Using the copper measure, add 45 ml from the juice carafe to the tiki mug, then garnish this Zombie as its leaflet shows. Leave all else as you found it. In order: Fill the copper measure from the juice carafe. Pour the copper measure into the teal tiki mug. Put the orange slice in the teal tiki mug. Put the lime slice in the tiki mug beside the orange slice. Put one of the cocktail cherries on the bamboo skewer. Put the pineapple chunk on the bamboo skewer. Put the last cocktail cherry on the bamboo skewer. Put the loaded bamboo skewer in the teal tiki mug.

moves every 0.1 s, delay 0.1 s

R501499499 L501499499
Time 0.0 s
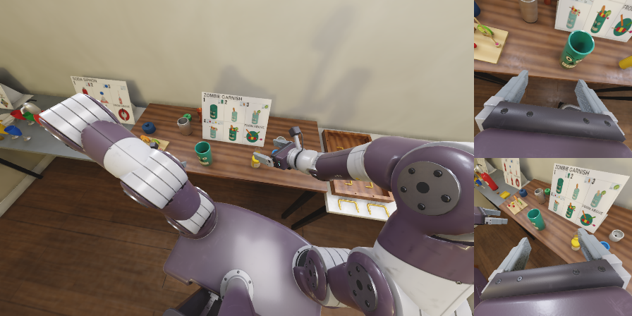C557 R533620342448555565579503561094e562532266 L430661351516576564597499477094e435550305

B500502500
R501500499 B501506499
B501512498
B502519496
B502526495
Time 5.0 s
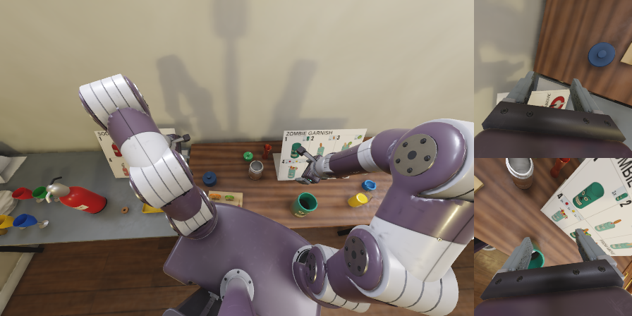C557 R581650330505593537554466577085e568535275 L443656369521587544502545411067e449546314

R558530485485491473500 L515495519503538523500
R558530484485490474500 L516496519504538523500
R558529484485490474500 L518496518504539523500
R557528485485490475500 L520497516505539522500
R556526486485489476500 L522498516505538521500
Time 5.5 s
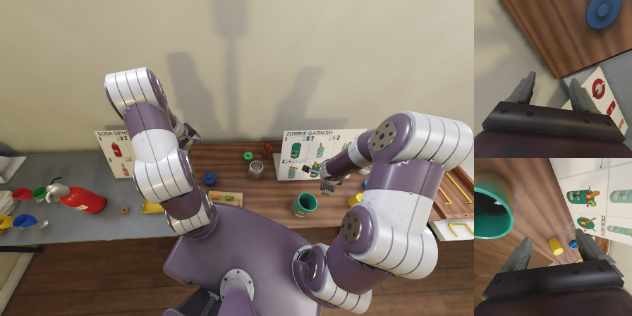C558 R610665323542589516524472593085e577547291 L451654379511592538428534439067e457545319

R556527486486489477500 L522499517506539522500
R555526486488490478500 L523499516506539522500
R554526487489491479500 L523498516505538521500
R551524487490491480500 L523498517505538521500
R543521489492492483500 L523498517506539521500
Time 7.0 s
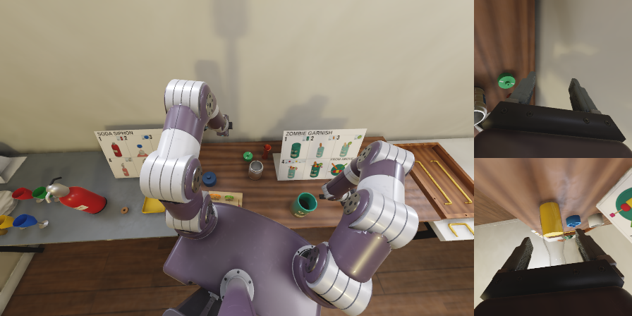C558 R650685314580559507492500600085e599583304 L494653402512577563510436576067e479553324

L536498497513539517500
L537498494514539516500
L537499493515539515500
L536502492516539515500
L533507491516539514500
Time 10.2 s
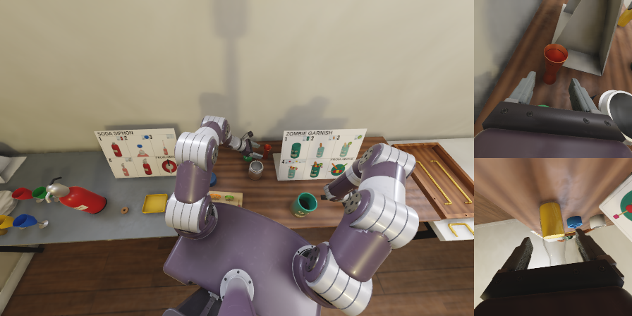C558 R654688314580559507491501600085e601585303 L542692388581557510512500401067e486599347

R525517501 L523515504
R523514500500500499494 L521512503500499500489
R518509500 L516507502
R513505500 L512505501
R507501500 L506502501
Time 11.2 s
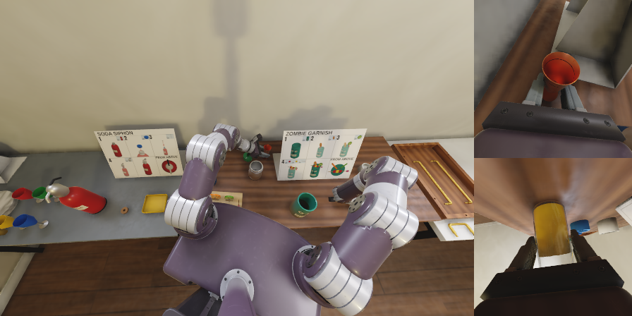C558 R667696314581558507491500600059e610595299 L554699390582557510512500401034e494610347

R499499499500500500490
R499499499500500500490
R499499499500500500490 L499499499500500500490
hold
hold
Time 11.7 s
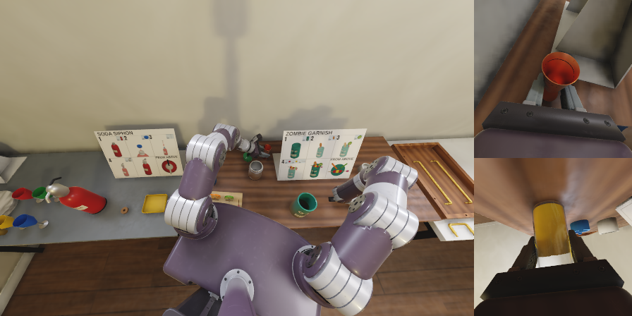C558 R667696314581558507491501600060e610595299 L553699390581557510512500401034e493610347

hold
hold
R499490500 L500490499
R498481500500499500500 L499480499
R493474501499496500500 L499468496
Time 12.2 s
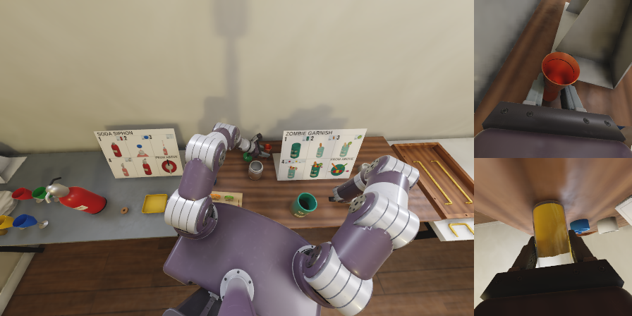C558 R667694314581559507491501600060e609594299 L553697390581557510513500401034e493608346

R485473502497492500500 L498460491
R475476504494487500500 L499455485
R468481506492483500500 L499452480
R465485507492481499500 L499457474
R465485507492480499500 L500462467
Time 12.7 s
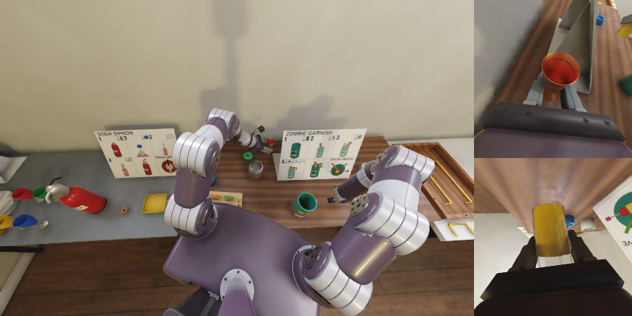C558 R656683316578560518470510595060e605581298 L553676384581557511513500401034e493588342

R464485507491480499500 L503469460
R464485507491480498500 L505476456500502500500
R464486507492480498500 L511486454499504500500
R466486506493481498500 L518494456499505499500
R468487506493482498500 L526502458500506499500
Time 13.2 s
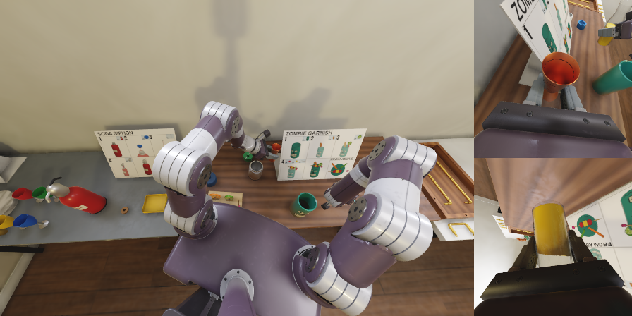C558 R637676320569563535440524576060e596572299 L556664363581558509510500401033e494571329

R470488506493483497500 L530507459500507500500
R470488506494483497500 L532509459500508500500
R469487506494483497500 L532509460500508500500
R468487505494483497500 L526508466500506499500
R466486506494481497500 L519506475500504499500
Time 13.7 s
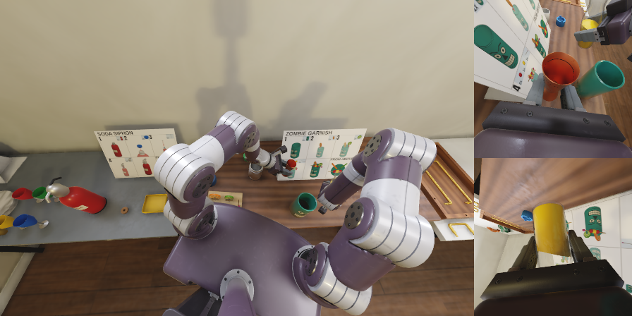C558 R621670323560565547422535551060e588565298 L572668342582558499498500400033e504573320

R464486506494480496500 L510503486
R464486506493480495500 L503500494500501500500
R465486506493481494500
R468486505493482493500
R476487503492486491500
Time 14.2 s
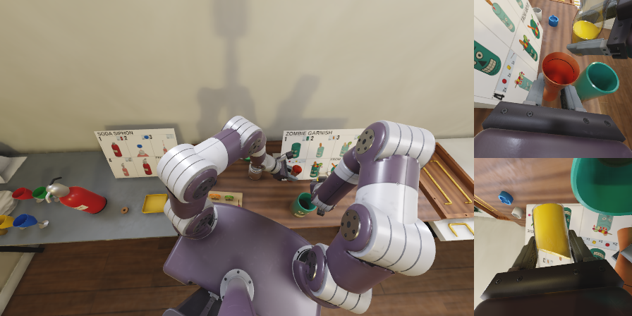C558 R604664326548567557413547518060e578557296 L577670337582557496495500400033e508575318

R486489501491491488500
R494490500489495485500
R499491499489498484500
R500492498490499484500
R500493498491500485500
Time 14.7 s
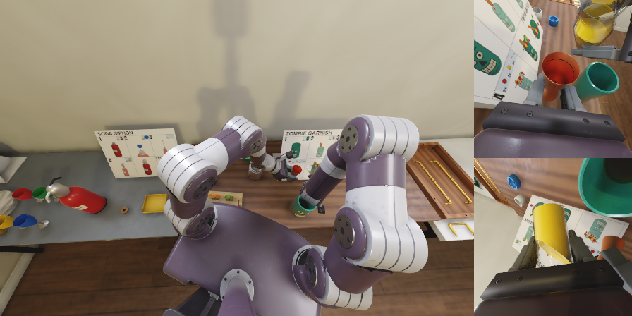C558 R600659327556565550425567497060e567553296 L577670338582557496496500400033e508575318

R500493499493500487500
R499494500495500490500
R499495500496500492500
R499495500496500492500
R499495499495500492500
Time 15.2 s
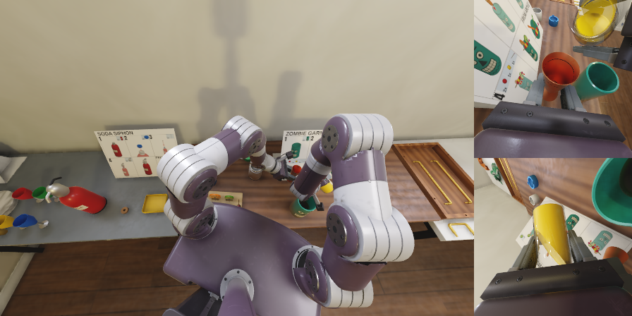C558 R600657327568559543440579488060e560554299 L577670338582557496496500400033e508575318

R498495499495500492500
R498495499496500493500
R499496499496500493500
R499497499
hold
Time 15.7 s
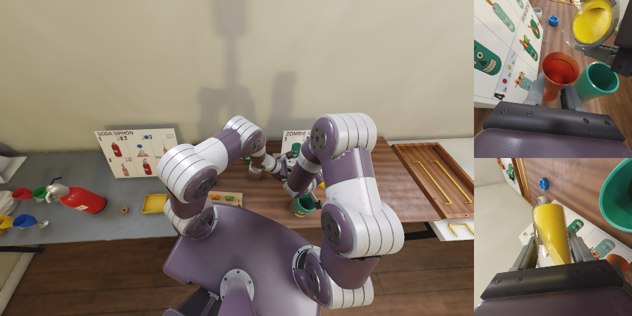C558 R600655327576553538450585481060e555556301 L577670338582557496496500400033e508575317

hold
hold
hold
hold
hold
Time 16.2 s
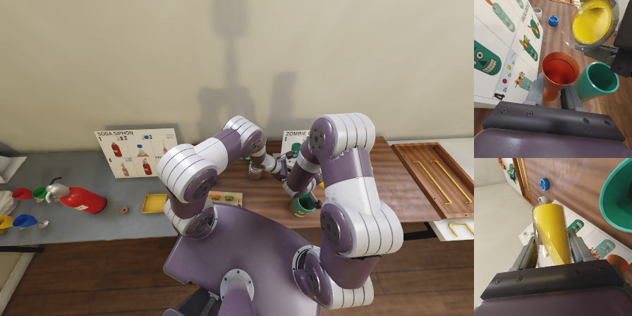C558 R600655327576553538450585481060e555556302 L577670338582557496496500400033e508575318

hold
hold
hold
hold
R499499498498500497500
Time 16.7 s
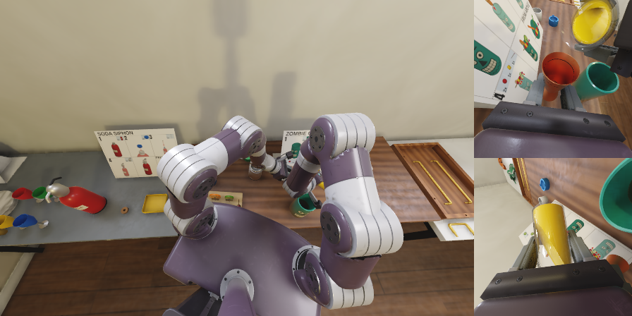C558 R600655327576553538450585481060e555556302 L577670338582557496496500400033e508575318

R500499498497500494500
R500498498496500493500
R499497499496500494500
R499495499497500494500
R499494499498500495500
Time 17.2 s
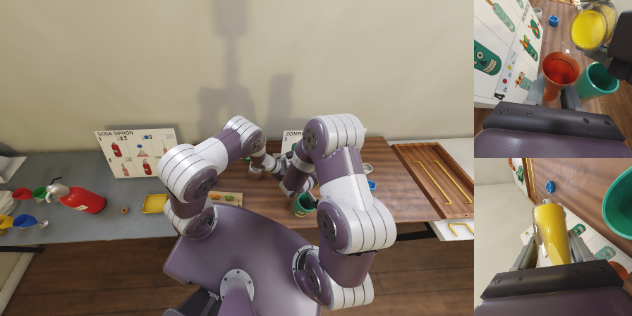C558 R600655326581548535458588476060e552558303 L577670337582557496496500400033e508575317

R499495499498500496500
R500496499498500497500
R500496499499500498500
R500497499499500498500
hold
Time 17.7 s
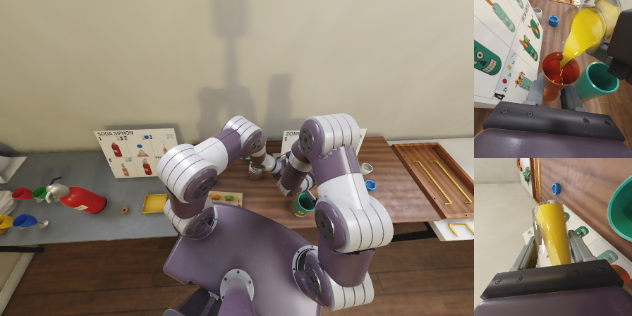C558 R600653326583544534463589473060e551559304 L577670337582557496496500400033e508575317

R499498498
hold
hold
hold
R500498499499500499500
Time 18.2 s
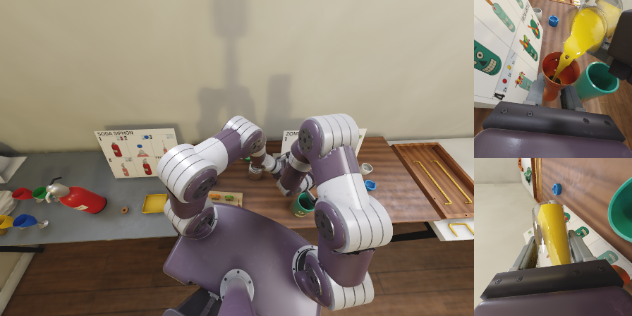C558 R600653326583544533464589473060e551559304 L577670338582557496496500400034e508575317

hold
R499497499
R499498499500500499500
hold
hold
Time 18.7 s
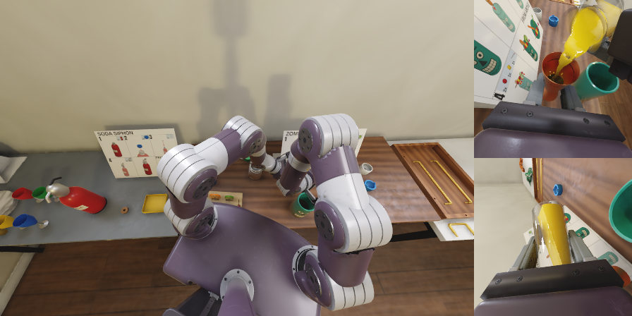C558 R600652326584543533465589472060e550559304 L577670338582557496496500400034e508575318

hold
R499497499
R499497499500500499500
hold
hold
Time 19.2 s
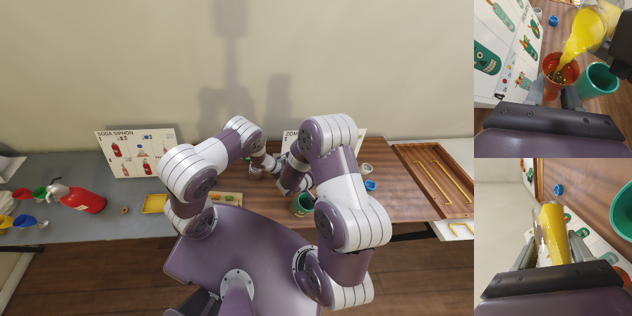C558 R600652326584542533466590472060e550559304 L577670338582557496496500400034e508575318

hold
R500498499499500499500
R500497499
hold
hold
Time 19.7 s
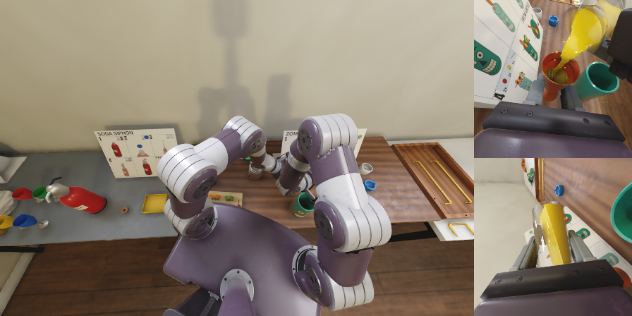C558 R600652326585542532467590471060e550559304 L577670337582557496496500400034e508575317

hold
R499498499500500499500
hold
R499498499500500499500
hold
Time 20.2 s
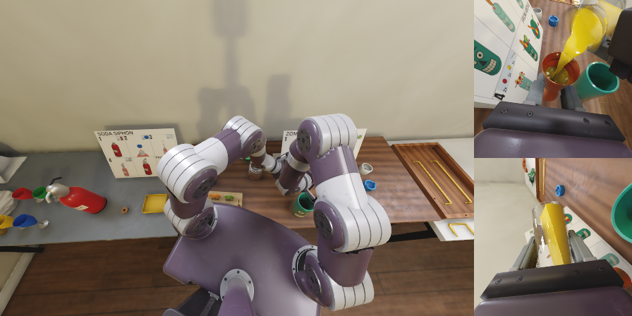C558 R600651326585541532468590471060e550559304 L577670337582557496496500400034e508575317

hold
hold
R499498499499500499500
hold
hold
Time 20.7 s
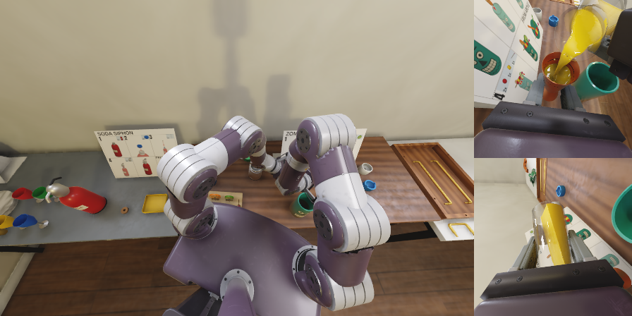C558 R600651326586541532468590470060e550559304 L577670338582557496496500400034e508575317

hold
R500499498
hold
hold
hold
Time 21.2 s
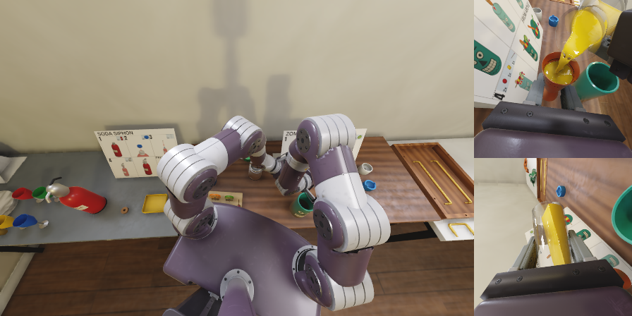C558 R600651326586541532469590470060e550559304 L577670337582557496496500400034e508575317

R499505499504500506500
R498510499508500512500
R499509499509500515500
R500506498509500515500 L500499499
R500502498506500510500
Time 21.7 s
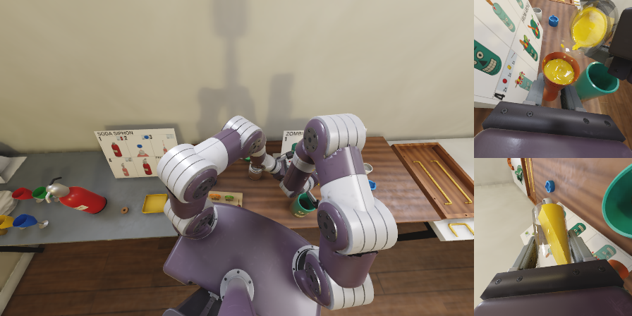C558 R600655326578550537454586479060e553558303 L577670337582557496495500400034e508575317

hold
hold
hold
hold
hold
